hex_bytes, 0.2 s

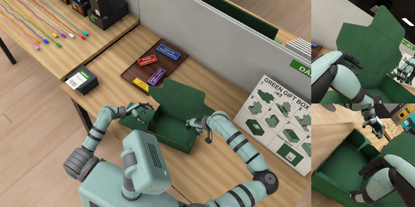R 167 1240 606, 0 100 0, -82 0 58, 36, tips 13 15 105, 18 64 105, 3 64 105. L -45 1239 692, 86 21 -47, -51 20 -84, 45, tips 13 1 103, 13 -76 102, 5 -37 62. Base. Camera 1356, -1 85 52, 100 1 0

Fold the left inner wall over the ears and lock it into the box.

81789D8298078079C56368008008008008008008008008007BE81675871973D95B9CB8027A97D97F380983D800800800800800800
